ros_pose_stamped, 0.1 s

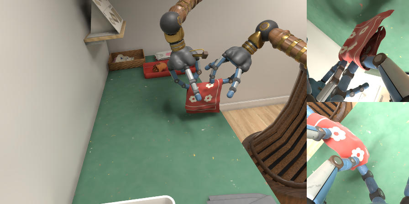R 689 122 214, -26 0 -97, 97 3 -26, 0, tips 0 -9 178, 141 0 160, 1 10 177, -140 0 160. L 579 118 211, 71 1 -71, -71 -2 -71, 0, tips 0 9 178, 139 0 161, 0 -10 177, -140 0 160. Base. Camera 867 926 644, 0 -85 -52, -99 7 -10
right_pose: {position: {x: 0.6895, y: 0.1223, z: 0.2135}, orientation: {x: -0.691, y: -0.711, z: 0.092, w: 0.092}}
right_gripper: {position: 0.0000}
right_thumb: {thumb_x: 0.0000, thumb_y: -0.0090, thumb_z: 0.1782}
right_index: {index_x: 0.1406, index_y: 0.0003, index_z: 0.1603}
right_middle: {middle_x: 0.0008, middle_y: 0.0101, middle_z: 0.1775}
right_ring: {ring_x: -0.1402, ring_y: 0.0002, ring_z: 0.1605}
left_pose: {position: {x: 0.5789, y: 0.1184, z: 0.2111}, orientation: {x: -0.661, y: 0.645, z: -0.269, w: 0.273}}
left_gripper: {position: 0.0000}
left_thumb: {thumb_x: 0.0000, thumb_y: 0.0091, thumb_z: 0.1778}
left_index: {index_x: 0.1395, index_y: 0.0002, index_z: 0.1608}
left_middle: {middle_x: 0.0000, middle_y: -0.0098, middle_z: 0.1771}
left_ring: {ring_x: -0.1404, ring_y: -0.0001, ring_z: 0.1604}
base: {forward: 0.0000, left: 0.0000, turn_left: 0.000}

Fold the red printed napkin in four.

right_pose: {position: {x: 0.6913, y: 0.1339, z: 0.2174}, orientation: {x: -0.692, y: -0.711, z: 0.090, w: 0.091}}
right_thumb: {thumb_x: 0.0000, thumb_y: -0.0030, thumb_z: 0.1749}
right_index: {index_x: 0.1405, index_y: 0.0003, index_z: 0.1604}
right_middle: {middle_x: -0.0001, middle_y: 0.0008, middle_z: 0.1718}
right_ring: {ring_x: -0.1395, ring_y: 0.0002, ring_z: 0.1604}
left_pose: {position: {x: 0.5805, y: 0.1298, z: 0.2153}, orientation: {x: -0.661, y: 0.645, z: -0.269, w: 0.274}}
left_thumb: {thumb_x: 0.0000, thumb_y: 0.0057, thumb_z: 0.1760}
left_index: {index_x: 0.1400, index_y: 0.0002, index_z: 0.1603}
left_middle: {middle_x: -0.0001, middle_y: 0.0013, middle_z: 0.1704}
left_ring: {ring_x: -0.1399, ring_y: -0.0001, ring_z: 0.1600}
base: {forward: 0.0001, left: 0.0001, turn_left: 0.000}
